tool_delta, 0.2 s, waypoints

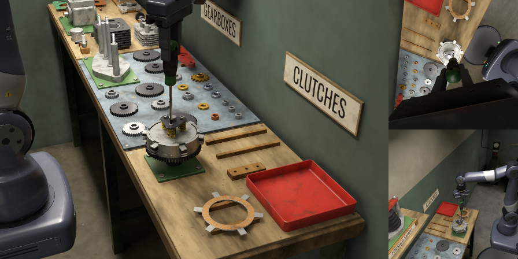R -50 407 1016, -1 100 -1, -47 -1 -88, 31. Base. Camera 715, 0 51 86, 100 0 0

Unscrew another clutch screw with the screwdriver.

R501499501500501440490 B500500500
